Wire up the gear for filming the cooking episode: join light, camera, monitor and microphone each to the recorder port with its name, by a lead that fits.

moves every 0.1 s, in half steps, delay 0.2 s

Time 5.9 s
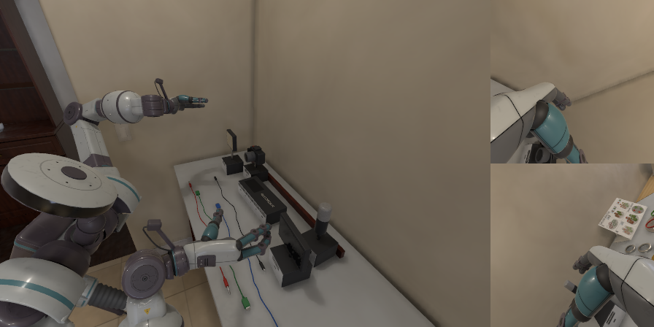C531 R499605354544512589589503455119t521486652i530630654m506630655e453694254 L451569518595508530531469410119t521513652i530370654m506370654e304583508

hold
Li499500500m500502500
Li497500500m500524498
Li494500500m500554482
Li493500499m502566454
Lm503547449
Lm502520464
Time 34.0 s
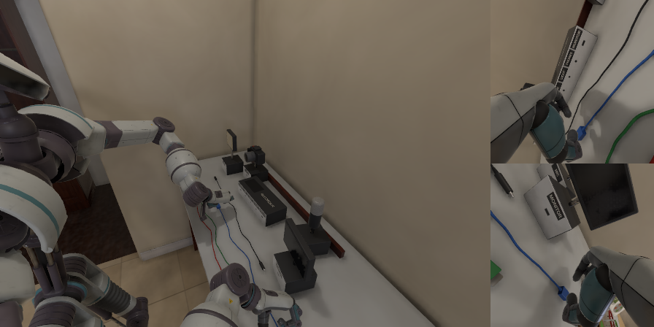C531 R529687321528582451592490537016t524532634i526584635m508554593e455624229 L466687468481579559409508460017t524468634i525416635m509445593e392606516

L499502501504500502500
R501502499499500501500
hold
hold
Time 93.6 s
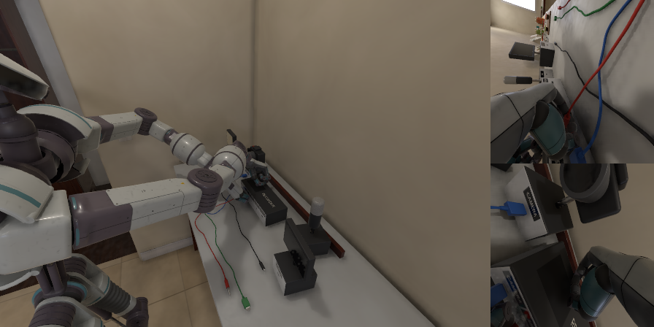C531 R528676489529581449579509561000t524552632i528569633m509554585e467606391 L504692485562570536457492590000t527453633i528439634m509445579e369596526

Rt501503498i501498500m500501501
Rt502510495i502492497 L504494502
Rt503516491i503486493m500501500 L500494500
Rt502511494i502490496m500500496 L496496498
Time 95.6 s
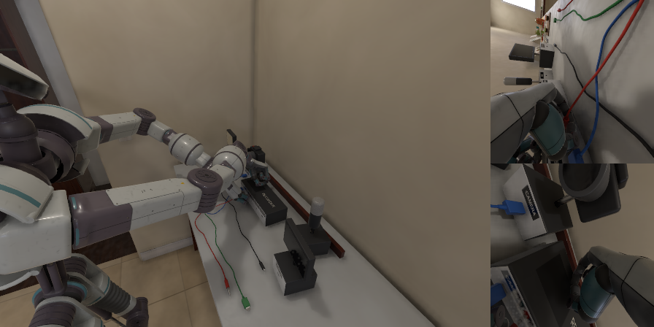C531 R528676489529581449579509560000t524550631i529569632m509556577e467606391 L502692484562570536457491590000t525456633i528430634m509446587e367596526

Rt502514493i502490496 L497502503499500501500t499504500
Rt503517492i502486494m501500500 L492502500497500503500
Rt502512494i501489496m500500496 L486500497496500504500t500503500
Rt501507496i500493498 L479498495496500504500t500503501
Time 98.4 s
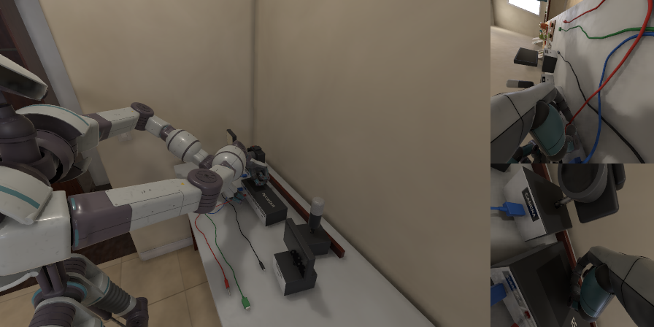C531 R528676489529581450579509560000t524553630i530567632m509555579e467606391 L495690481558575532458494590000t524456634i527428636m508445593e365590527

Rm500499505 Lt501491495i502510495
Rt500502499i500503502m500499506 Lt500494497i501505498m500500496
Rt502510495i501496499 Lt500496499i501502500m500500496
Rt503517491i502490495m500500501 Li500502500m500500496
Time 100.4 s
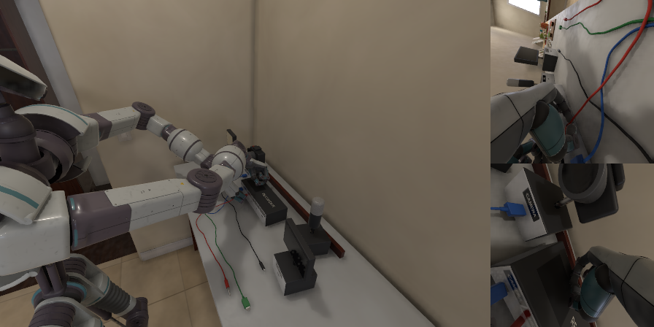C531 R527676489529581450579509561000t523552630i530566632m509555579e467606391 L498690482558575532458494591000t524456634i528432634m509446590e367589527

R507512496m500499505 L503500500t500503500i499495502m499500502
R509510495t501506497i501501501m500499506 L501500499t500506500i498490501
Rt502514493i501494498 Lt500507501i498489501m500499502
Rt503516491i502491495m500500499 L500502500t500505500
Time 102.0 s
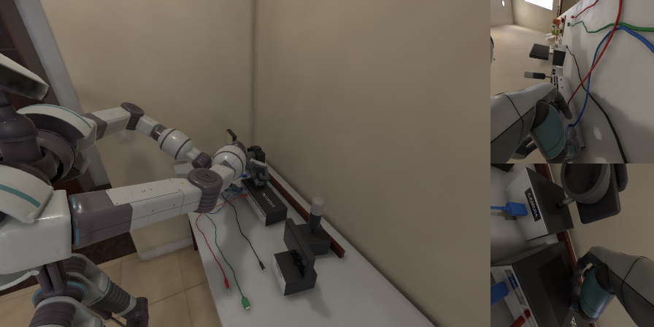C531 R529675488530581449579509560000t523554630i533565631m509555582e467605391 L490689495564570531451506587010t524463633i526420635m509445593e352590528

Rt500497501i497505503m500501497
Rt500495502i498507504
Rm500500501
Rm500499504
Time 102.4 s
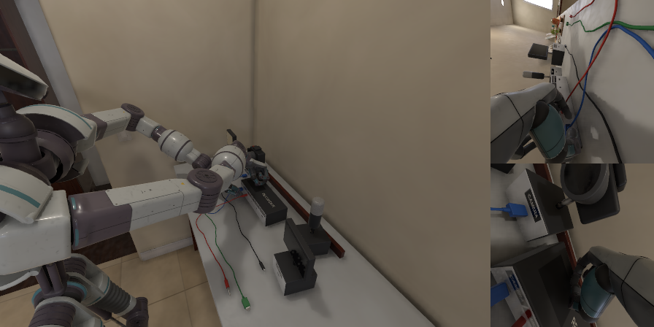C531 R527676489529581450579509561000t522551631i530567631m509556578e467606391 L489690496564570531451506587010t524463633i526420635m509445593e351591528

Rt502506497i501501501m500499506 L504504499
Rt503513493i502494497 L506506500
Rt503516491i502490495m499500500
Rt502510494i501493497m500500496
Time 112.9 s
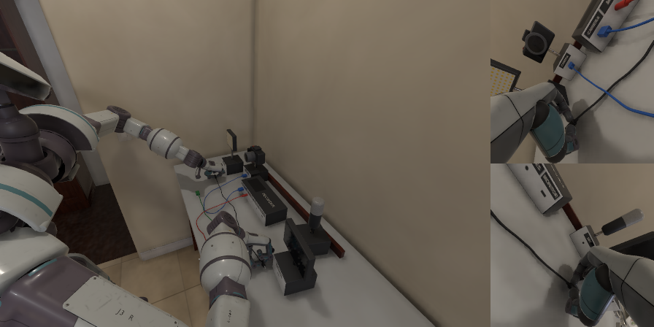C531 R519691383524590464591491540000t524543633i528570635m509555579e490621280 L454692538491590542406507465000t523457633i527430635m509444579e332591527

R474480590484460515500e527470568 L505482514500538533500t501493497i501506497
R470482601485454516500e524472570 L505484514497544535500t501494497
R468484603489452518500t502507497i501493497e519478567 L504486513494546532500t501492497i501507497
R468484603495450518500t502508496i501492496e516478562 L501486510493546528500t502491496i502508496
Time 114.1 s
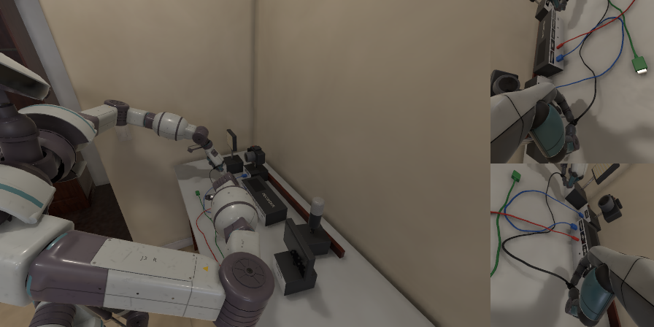C531 R503679442531594486517509598000t524543633i528570635m509556578e499609314 L456680544496589545423469556000t524457633i528430635m509444578e334584528

R474492581528456498500 L494496508491546487500
R477498576530458494500e496506517 L495496510494544484500
R484500572530462494500 L500498511495540483500
R500504559524472494500 L508504514495530486500
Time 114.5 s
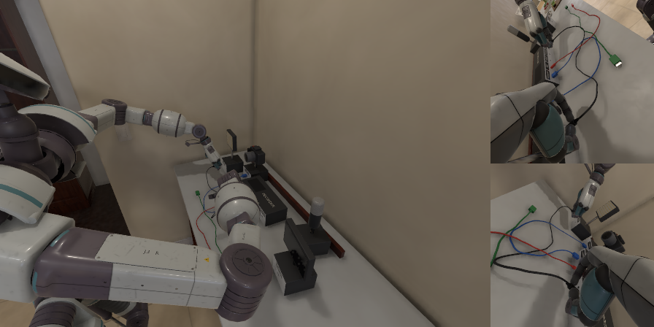C531 R497677461532594512485492599000t523543633i528570636m509556578e498610319 L456678545518591536444479580000t524457633i528430635m509444578e332584528

R514510544516480496500 L519510515496520490500
R520512528 L524510514499510496500t503490495i501510494e527510502
R521506514506496500500 L522508509501504499500t502494497i500506496
R511506503503500500500t503510495i501490494 Lt502495498i500505497
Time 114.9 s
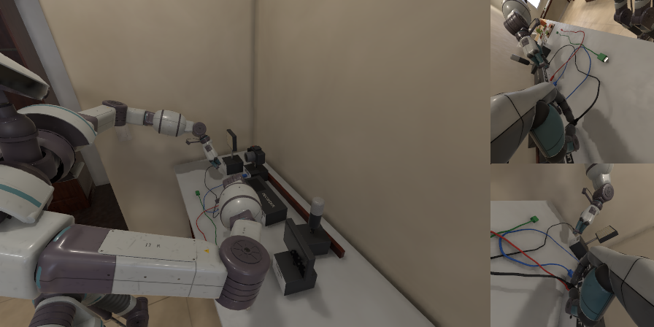C531 R498678474532589531466480592000t523543633i528570636m509556578e499608324 L459679548533590529459486590000t524457633i528430635m509444578e335586528

Rt503506497i500494496
R499500499t503505498i500495497
hold
hold
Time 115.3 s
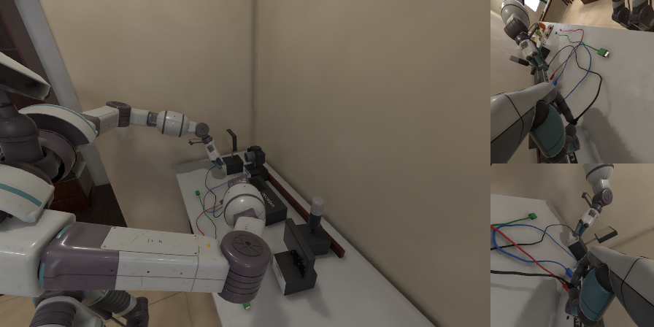C531 R500678475532589533466479592000t524542633i528570635m509556578e499608325 L461679549534590529460486591000t524458633i527430635m509444578e336586528

Ri501496498
hold
hold
R503508494 L498510510
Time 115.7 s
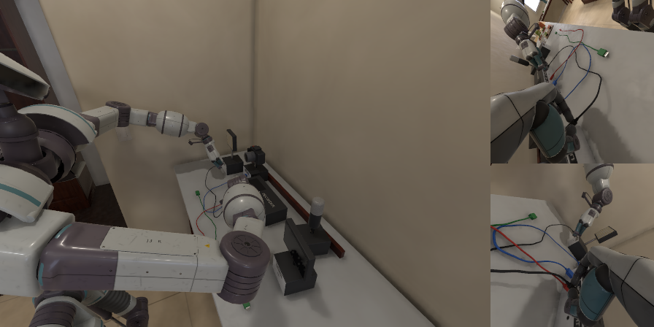C531 R500678475532589533466479592000t525542633i528570635m509556578e499608325 L461680549534590529460486590000t524458633i527430635m509444578e336586528

R508516488 L495522521
R511526482 L492536529499502501500
R515528481 L493538534
R516530479 L496532528499502501500
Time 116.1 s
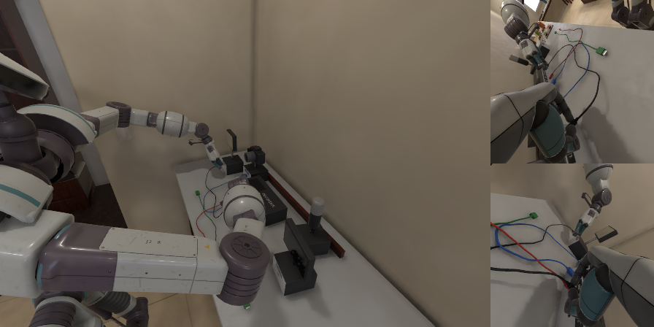C531 R501680473532589533466479592000t525542633i528570635m509556578e498609323 L460682552534590529460486591000t524458633i527430635m509444578e338588528

R515528481 L501520521
R512522484 L502510511
R510514491 L504504504
R509506498 L506500503
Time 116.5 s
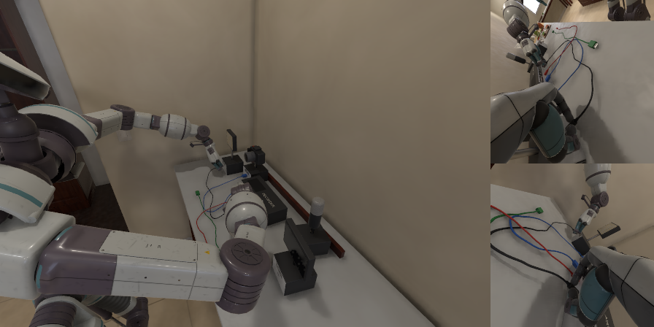C531 R504687469532589533466479592000t525542633i528570635m509556578e498610320 L460688557534590527461487591000t524458633i527430635m509444578e341591528

R507502502 L508500503
R506502503 L507502505
R507500505 L506500503
R508500503
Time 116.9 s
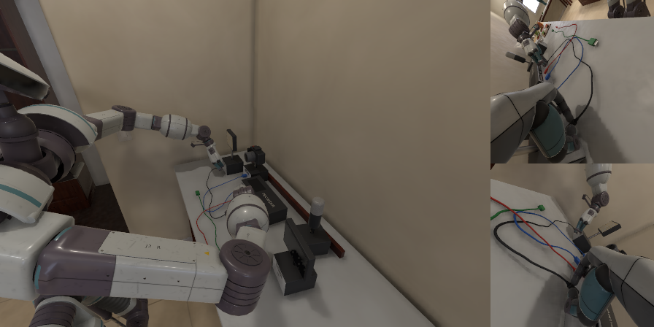C531 R506688468532589533466479592000t525542633i528570635m509556578e498609321 L461689558533590527461487591000t524458633i527430635m509444578e342592528

R506498503
hold
R500500500
hold
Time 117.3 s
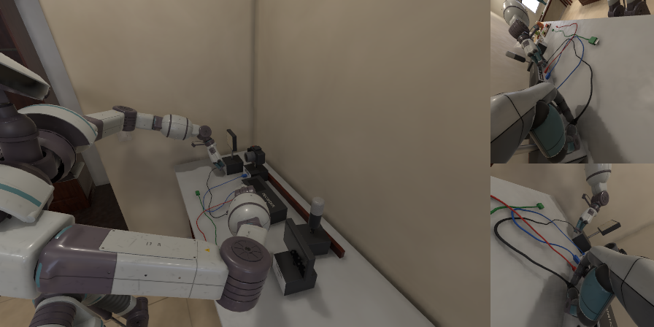C531 R507688469532589533466479592000t525542633i528570635m509556578e499608322 L462688558533590528461486591000t525458633i527430635m509444578e343592528

Rt500506498
Rt500507497i500495497 Lt500493497i501506497
R503500500t500508496i500493496 L503500500t500492496i501507496
R504500502i501493496 L506500503
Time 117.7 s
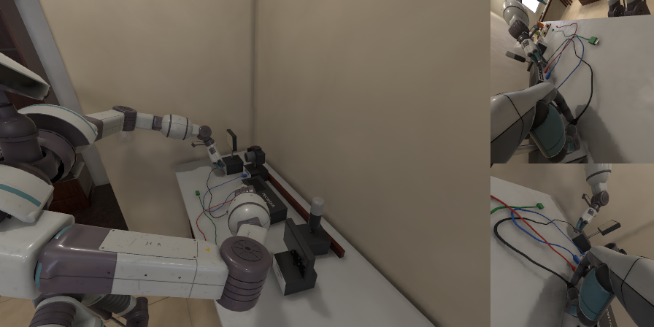C531 R507688469532589533466479592000t525543633i528570635m509556578e499608321 L462688558533590528461486591000t525458633i527430635m509444578e343592528

R507498502t501509496i502492496 L508500503t501491496i502508496
R507500502t501511495i502490495 L508498503t501490496i502509496
R508500503t501513494i502488494 L507498505t501488495i502511495
Rt501514493i502486493 L507500505t501487494i502513494
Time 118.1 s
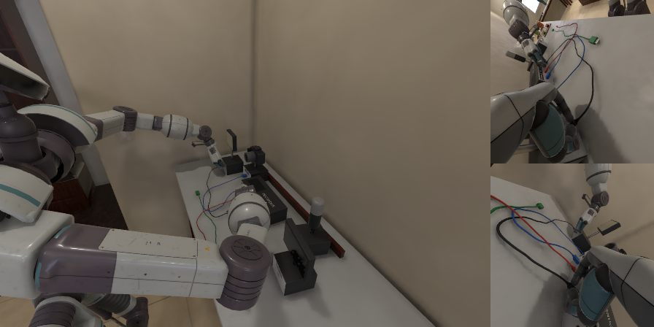C531 R507687469532589533466479592000t525543633i528570635m509556578e499608322 L462689558533590527461487591000t524457633i528430635m509444578e344593528

R507500502t502516492i503485492 Lt501485493i502515492
Rt502518491i503483490 Lt502483491i503516490
Rt502519490i502483489 L506500503t502481490i503518489
hold
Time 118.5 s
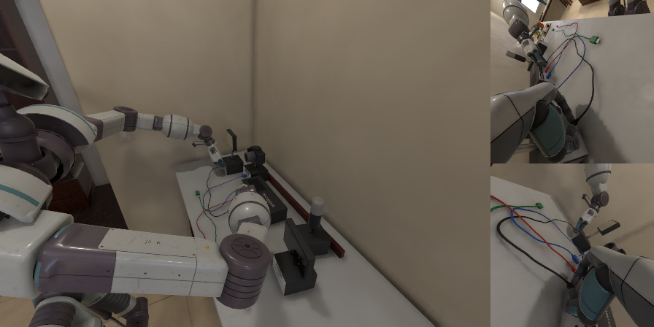C531 R508687469533589533466479592000t525543633i531569636m509556578e499607322 L463688558533590527461487591000t524457633i527430636m509444578e344593528

R503502503
hold
hold
R506500500500500503500 L504502502499500501500
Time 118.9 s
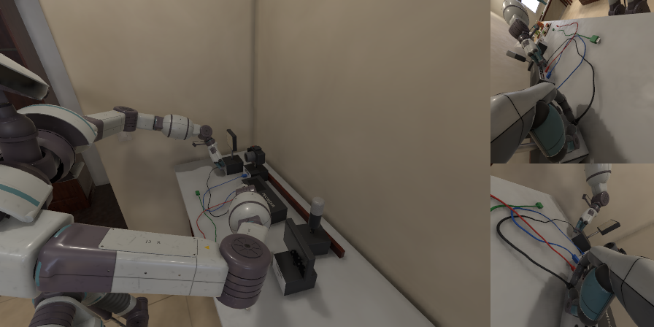C531 R508687469532589533466479592000t524543634i529570636m509556578e499607322 L463688558533590528461487591000t525456633i529430636m509444578e344593528

R506498500498500504500 L506500503
R507498502497500506500 L510500505500500503500
R511498503 L511498506498500504500
R513498505 L512498508
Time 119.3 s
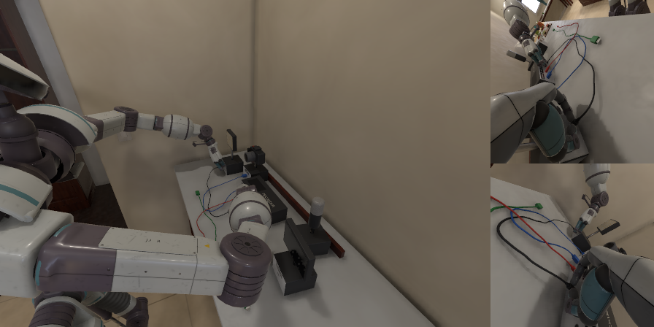C531 R508687469531590532466479592000t523543634i529570636m509556578e500605323 L463688559533591527461487591000t525456633i529430636m509444578e345593528

R514500503 L512500508
hold
hold
hold
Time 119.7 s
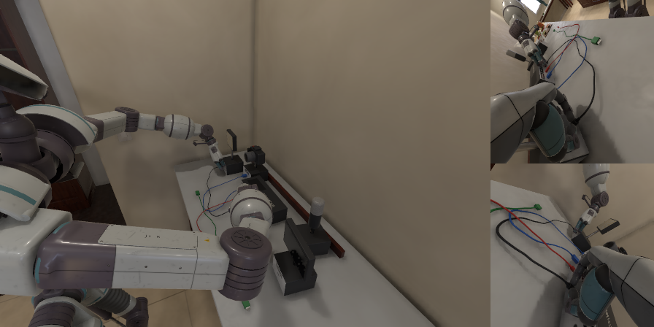C531 R508687469529590532466479592000t525543634i529570636m509556578e500603324 L463688559531591526462487592000t525456633i529430636m509444578e347593528

L511500506499498501500
hold
hold
hold
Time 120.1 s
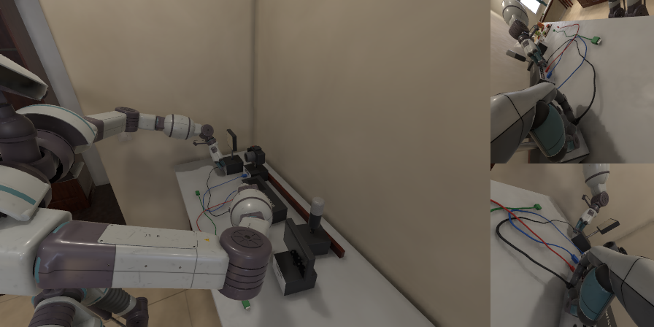C531 R508687469529590532466479592000t525543634i529570636m509556578e500603324 L464688559531592526462487592000t525456633i529430636m509444578e347594528

hold
R506502500t502516492i501486492 L504500502t502486493i501516490
R501500499t501506497i500494497e501494499 L500500500t501495498i500506497
R500500497t500499500i501501500e503492500 L499500499t501500500i501500500
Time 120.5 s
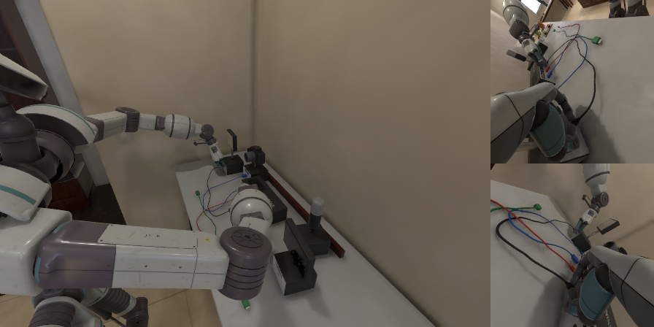C531 R508687470530590532466479592000t525543634i527569635m509556578e500603324 L464688559531591526462487591000t524456633i529430636m509444578e347593528

Rt499492502i499509503m500498503e503498500 L500500500t500501500i501499500
Rt499492502i499511503m500499507
R497502500t500494501 L500500500500500500500t500502500i500498500
R494502500499502496500t500494500i499506500m500500507 L496502498500498494500t500503500i500497500
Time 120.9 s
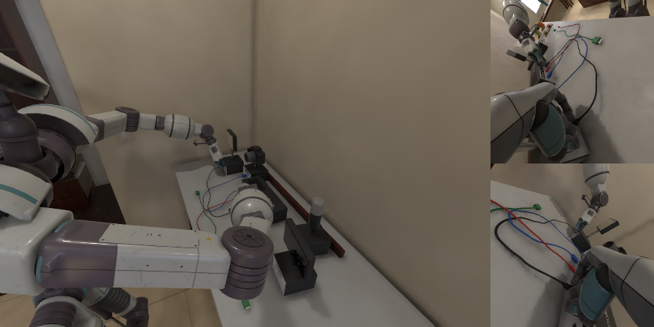C531 R508687469529590531467479592002t524542633i527573635m509554582e500603324 L464688559531592526462487591000t525457634i529429636m509444578e346593528

R490506498498504489500t500497500m500500506 L490506495500496489500t500506500i500492500m500500503
R482508498498508480500t500499500m500500506 L481508491502494482500i498493500m500502509
R479504498500512473500t500501500m500500504 L475506490502494476500t500503500i498496499m500502509
R482504498500512476500 L475506490502494476500i498499499m500501509
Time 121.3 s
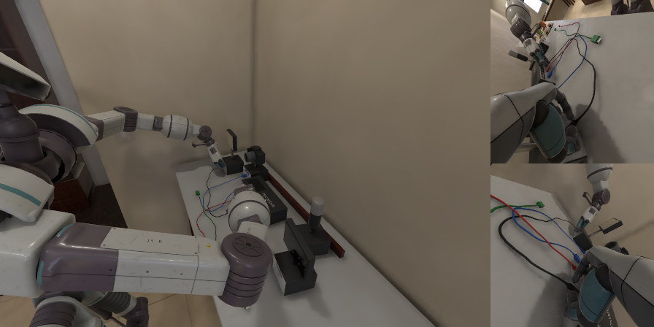C531 R507688469537588529468483593009t524537633i527578635m509555590e498611322 L462689558537589527458489590008t525462633i529422636m509445582e341592528

R490502498499508482500m500500501 L483506494502496482500m500500506
R497500500500504489500m500500501 L493502498i499500500
Lm500499502
R500502500 L501500501499500499500
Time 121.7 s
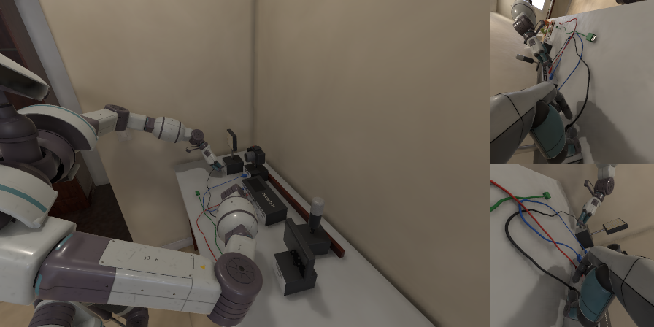C531 R504689468550583526471488595009t524538633i527579635m509554592e493622320 L458690556546583530454493589009t525463633i527421635m509446592e333591527

L500500500
hold
hold
hold
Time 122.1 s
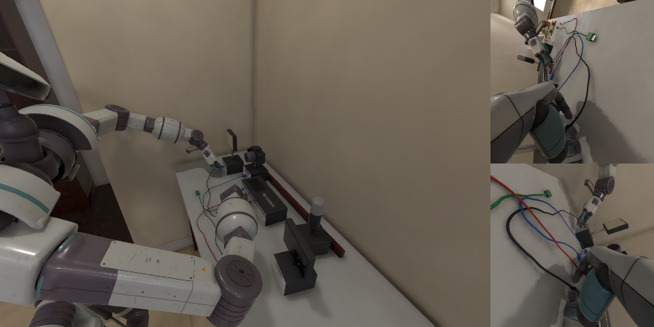C531 R504689468550583526471487595009t524538633i527579635m509554593e493623320 L459690556547583529454494589009t525463633i526421635m509445592e333591527

R500504500t500503500i500496500 Lt499496500i500504500
R501508499t500505500i500495500 L501500501t500495500i501505500
Ri501495500 Li501505500
Rt500503500i501495500 Lt500497500i501505500
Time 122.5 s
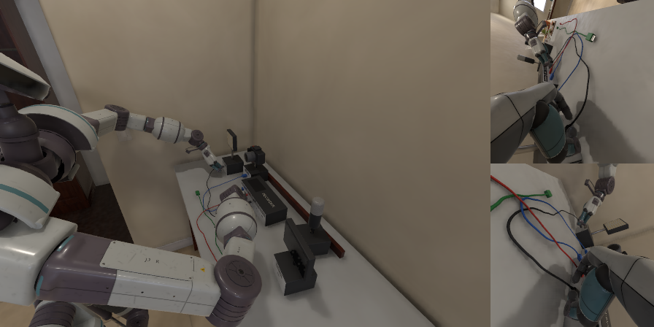C531 R504690468550583526471487595005t524540633i526575635m509554593e493623320 L459690557547583529454494589005t524460633i526424636m509445592e333591527

Rt500503500i500497500 Lt500497500
Rt500498500i499500500 L500500500t500497500i500502500
R500498500t500502498i500497498m500500499 L503500500t500500499i500502499
R501496501t500506496i501493496m500499496 L507500502t501496497i501506497m500500498
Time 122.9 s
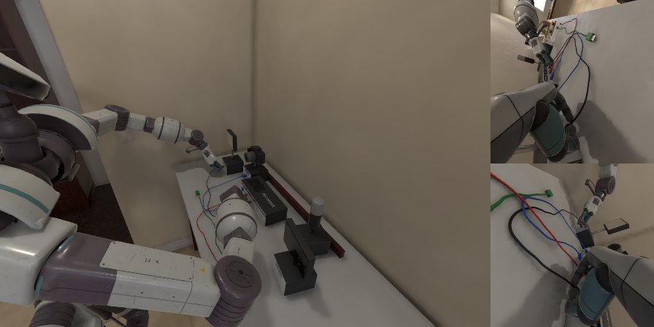C531 R504690468550583526471487595000t524543633i527571636m509554593e493623319 L459690557547583529454494589000t524456634i527429636m509445592e333591527

R504496504t501511495i502490495 L510500505t501492496i502509496m500501496
R508496506i502491496m500500496 L511500503
R514498506t501509497i502491496m500500496 L513498505t499499501i499496502m499500502
R517500506m500500496 L515498505
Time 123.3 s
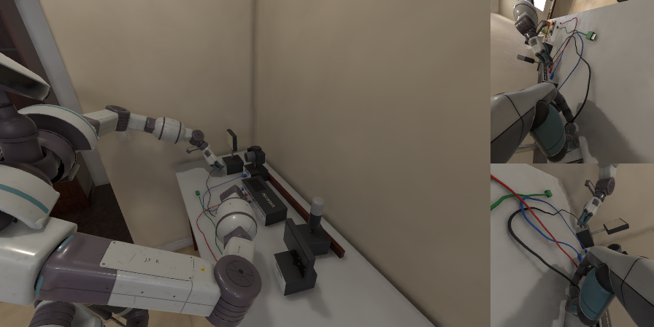C531 R504689468550583526471487595000t525546631i528568634m509554589e493623320 L459690557547583529454494589000t525455632i529433634m509446589e334592527

R520502506t500508498i501493497m500500496 Lt498499502i498494503
R521502508t499506498i500494498m500500496 Li498496502
Rt499505499i500496499m500500496
Rt499504499m500500496
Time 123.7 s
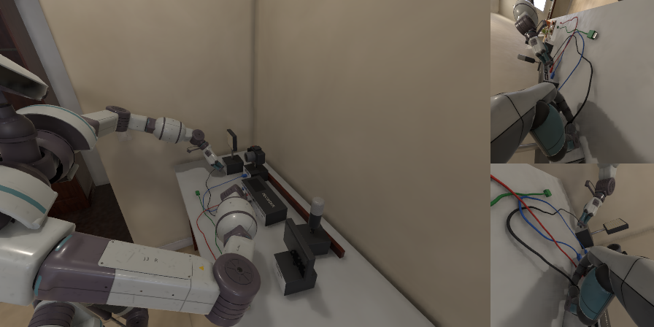C531 R506689469550582526471487595000t526546632i528567634m509554583e493622321 L461690557547583530455494589000t524456634i527426637m508446592e335592527

Rt499503499i500498499m500501497 Lt500497499i500502500
Rt499502500i500498500 Li500502499
Ri500499500m500501500 Lt501499498i500501498
R507500502t499499501i499502501m500500503 L501502501t500503498i499497498
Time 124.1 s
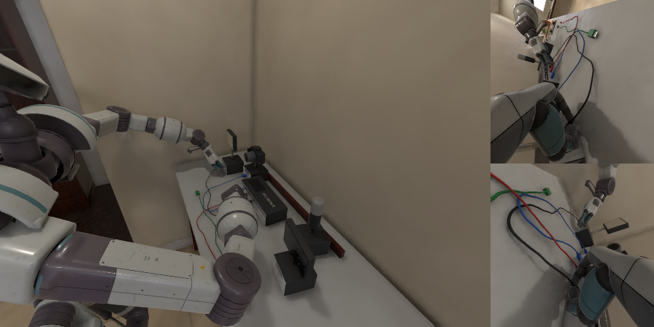C531 R506689469550582526471487595000t525545632i528567634m509555579e493622321 L461690558547583529455494589000t523456635i526426637m508446592e335592527

R503500500t499494501i499509501m500500507 L501500501t500508498i498493498
R500500500t499491501i498513501m500500507 L500500500t501512499i498489499e501492501
R500500500t499491501i499511500m500500508 Lt501510501i499492500
R496494498t499495501i499506500m500500507 L494492500t500505501i499497501
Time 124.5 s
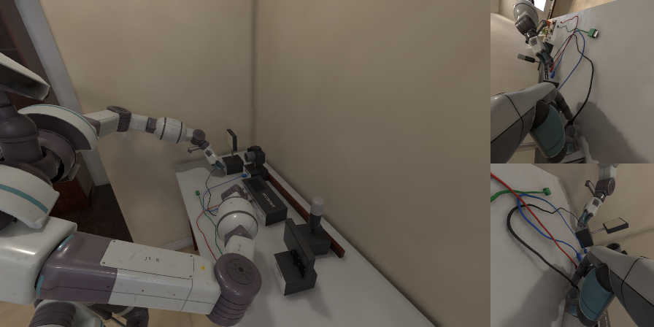C531 R506689469550582526471487595005t525540633i527575635m509555585e493623321 L462690558547583529455494589010t524463633i526419635m508446592e335592527

R490486495m500500506 L487486495t500501500
R481470488497502503500m500500503 L479472489501500501500i500501500
R478458479493506504500 L471466480501496504500
R486452470483512511500e521454499 L471466472502490511500
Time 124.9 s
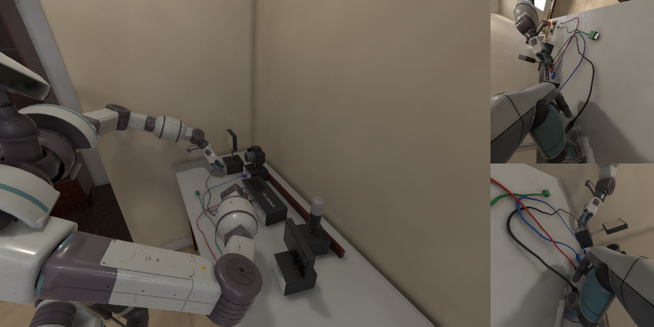C531 R504687468550583525472488595013t524535634i526581635m509554593e494622319 L459687557546583530454494589017t524468633i525416636m508446592e332589527

R494456462475520517500e526438511 L476474462505486517500
R505460458468526521500e525432521 L486482458506482521500
R512466454462528524500 L490488460506478521500
R509468451460530521500 L495490459506476521500
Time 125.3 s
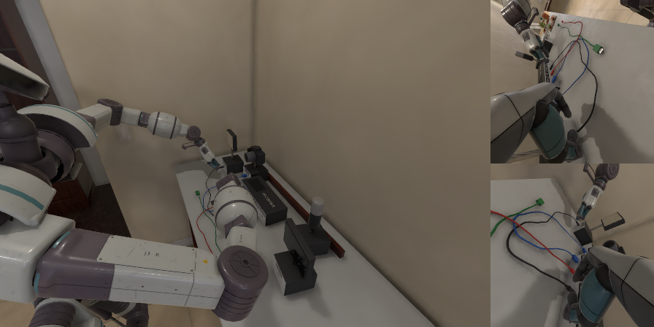C531 R501678460542590506485500599013t524535634i526581635m509554593e498611320 L453681550534587537447485584017t524468633i525416635m508446592e326582527

R504472445461532517500 L493490460509474522500
R495476439461532514500 L492490459511472517500
R491480435463534510500 L492492459514470515500
R486486429463536504500e505466520 L491496454514468512500
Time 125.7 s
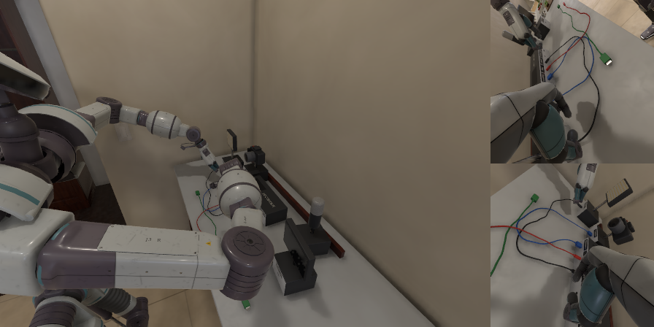C531 R501672447528592474505526597013t524535634i526581635m509554593e500602325 L451680542514587547436472571017t524468633i525416635m508446592e326581527

R479494421465536500500e505472512 L492500453515466508500
R474500413468538494500e506480500 L489502453515464502500
R468508407474538489500e503494489 L486506450517462498500
R464514399481538482500e504502475 L487506447517460492500
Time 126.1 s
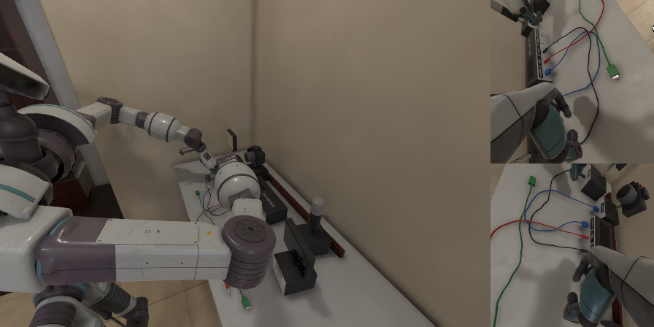C531 R496670429516584448528547584013t524535634i526581635m509554593e502596326 L448679533496582557423461550017t524468633i525416635m508446592e327582527

R462520397488538478500e501508463 L485510446518458487500
R460528392497540473500e499518452 L481514444515458481500
R465530391504540469500e497524443 L480516443515458475500
R468534391511538468500e494532435 L475518441511458471500
